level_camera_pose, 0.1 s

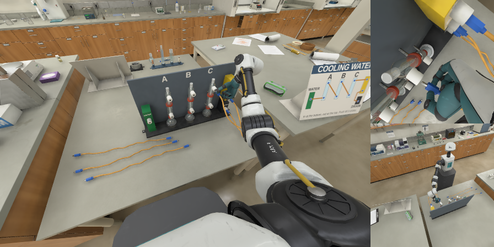R 185 448 591, -87 47 -15, 42 86 30, 3, tips 18 33 107, 19 57 107, 6 45 63, -10 43 56, -22 42 51. Base. Head -19 49. Camera 708, 0 77 64, 100 0 0
R546612398413547485542586530003t500500500i500500500m500500500r500500500l500500500 B500500500 E500500

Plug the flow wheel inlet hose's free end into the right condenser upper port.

R546612398413548487544586524000t502510496i501491495l500500499
